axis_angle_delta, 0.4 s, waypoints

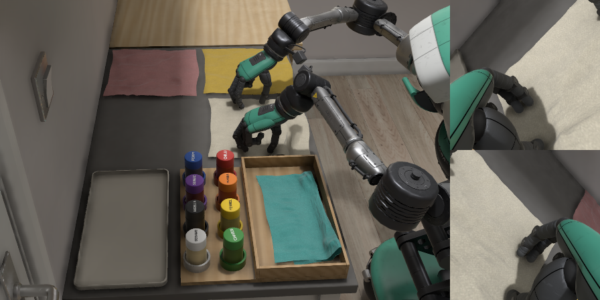R 619 -242 15, 2 0 -100, 98 19 2, 43, tips 14 16 124, 24 74 125, 6 75 125, -10 40 66, -21 39 60. L 622 -52 15, 2 0 -100, -97 25 -2, 43, tips 15 -17 125, 24 -75 126, 6 -74 125, -10 -40 66, -21 -39 60. Base. Camera 779 1009 863, -6 -78 -63, -100 6 1

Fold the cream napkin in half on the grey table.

right position: -0.1 0.0 -0.5; rotation: 0.68 -0.74 0.00 0.7; gripper: 4.0; thumb: 0.0 0.4 0.0; index: -0.1 0.0 0.0; middle: 0.0 -0.1 0.1; little: 0.0 0.0 0.0
left position: -0.1 0.1 -0.5; rotation: 0.86 0.21 -0.46 0.1; gripper: 2.2; thumb: 0.1 -1.7 -0.3; index: -0.1 1.0 -0.2; middle: 0.0 0.9 -0.2; ring: 0.0 0.0 -0.3; little: 0.1 0.0 -0.3
base: 0.0 0.0 0.0
